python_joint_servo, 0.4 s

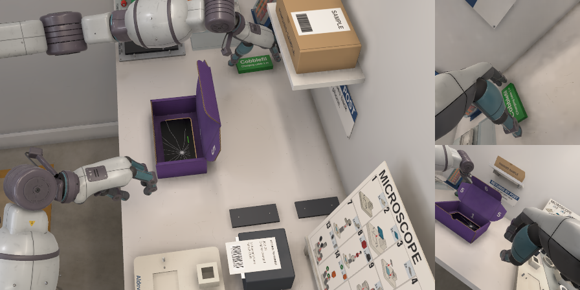R joints 72 41 -34 138 26 -88 48, 663 -110 147, 35 13 -93, 92 16 37, 34, tips 21 31 153, 30 85 154, 6 85 154. L joints 99 28 -43 55 29 -70 13, 1045 376 37, 0 24 -97, -100 -4 -1, 119, tips 21 14 152, 30 -130 154, 6 -130 155. Torso joints 327. Base. Camera 759 -731 1132, 9 59 -81, 99 -15 0
right.servo_j([1.253, 0.721, -0.587, 2.417, 0.460, -1.530, 0.843])
right.gripper.move(0.034)
right.move_thumb(0.021, 0.031, 0.153)
right.move_index(0.030, 0.085, 0.154)
right.move_middle(0.006, 0.085, 0.154)
left.servo_j([1.737, 0.481, -0.746, 0.959, 0.505, -1.219, 0.221])
left.gripper.move(0.119)
left.move_thumb(0.021, 0.014, 0.152)
left.move_index(0.030, -0.130, 0.154)
left.move_middle(0.006, -0.130, 0.155)
torso.move(0.327)
base.move(0.000, 0.000, 0.000)

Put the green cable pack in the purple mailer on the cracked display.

right.move_thumb(0.022, 0.031, 0.153)
right.move_middle(0.006, 0.086, 0.154)
left.servo_j([1.717, 0.477, -0.746, 0.953, 0.497, -1.196, 0.227])
left.move_index(0.030, -0.129, 0.154)
